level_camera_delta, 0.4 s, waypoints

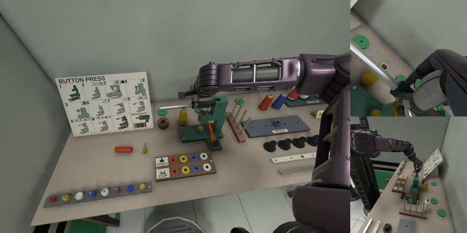R 78 383 412, 7 100 1, -14 -1 99, 3, tips 13 28 104, 13 50 105, 6 38 53, -9 36 47, -18 35 42. Base. Camera 601, 0 75 67, 100 0 0

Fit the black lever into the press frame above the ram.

R511498500499500500497t503523490i505477489m500499501r500500500l500500500 B500500500
